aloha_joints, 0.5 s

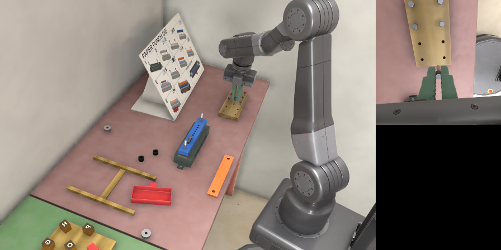R joints 25 33 88 0 59 -128, 464 -264 101, 0 0 -100, -97 -23 0, 8. Torso joints 383. Base. Camera 18 801 908, 40 -65 -65, -82 -57 7
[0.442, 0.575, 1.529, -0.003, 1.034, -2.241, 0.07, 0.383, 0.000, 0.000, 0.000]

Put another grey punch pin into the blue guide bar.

[0.187, 0.469, 1.641, 0.001, 1.030, -1.988, 0.00, 0.383, 0.000, 0.000, 0.000]
